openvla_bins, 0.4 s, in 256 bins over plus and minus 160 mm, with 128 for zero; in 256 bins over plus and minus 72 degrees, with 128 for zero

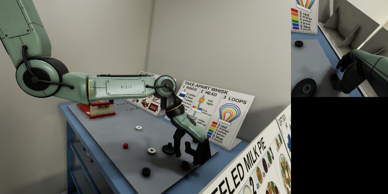R 150 210 515, -13 96 25, 93 20 -30, 42, tips 20 25 149, 31 87 150, 8 87 150, -13 48 79. Base. Camera 370, 13 -96 -25

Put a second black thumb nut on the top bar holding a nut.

126 149 133 128 128 128 93 128 128 128 128 128 128 128 128 128 128 128 128 128 128 128
